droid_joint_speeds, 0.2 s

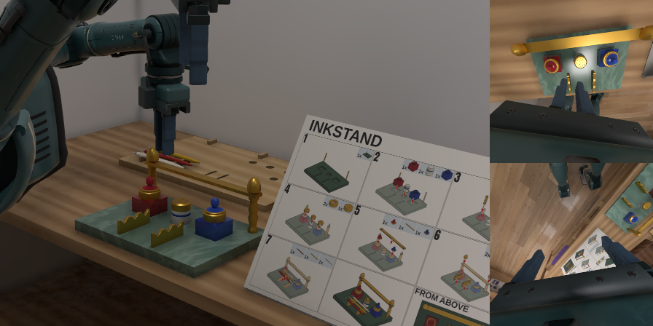R joints 147 33 -105 102 -40 99 -114, 332 -117 401, 0 0 -100, 0 100 0, 110. L joints 78 74 -66 131 -84 102 78, 330 287 167, 0 -1 -100, 36 -93 0, 18. Torso joints 370. Base. Camera 213 -1132 613, 17 93 -32, 98 -17 3

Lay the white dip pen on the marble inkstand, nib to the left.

[0.00, 0.00, 0.00, 0.00, 0.00, 0.00, 0.00, 0.00, -0.18, 0.72, 0.10, -0.38, -0.01, -0.13, -2.02, 0.84, 0.000, 0.000, 0.000, 0.00]
